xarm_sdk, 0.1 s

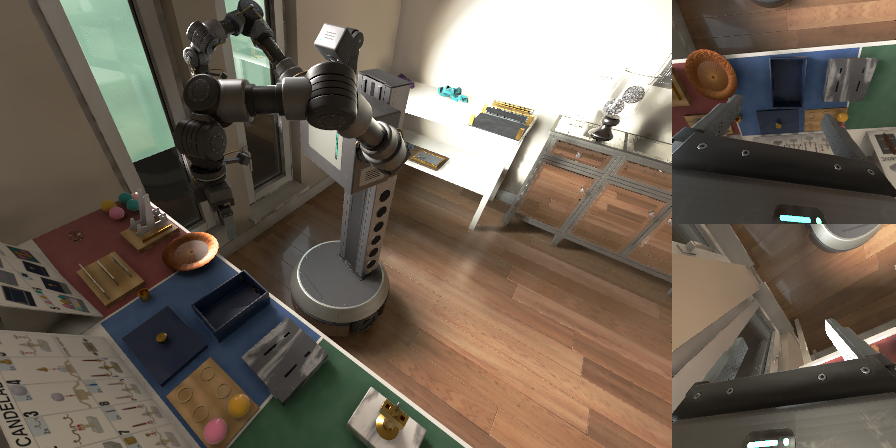R 381 -505 285, 0 0 -100, 0 100 0, 110. L 586 240 328, 0 0 -100, 0 100 0, 110. Camera 699 838 833, -45 -59 -67, -82 57 5
right.set_servo_cartesian([381.2, -504.7, 285.4, 180.0, 0.0, -180.0])
right.set_gripper_position(850)
left.set_servo_cartesian([585.5, 240.3, 328.5, 180.0, 0.0, 180.0])
left.set_gripper_position(850)

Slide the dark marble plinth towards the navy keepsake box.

left.set_gripper_position(695)
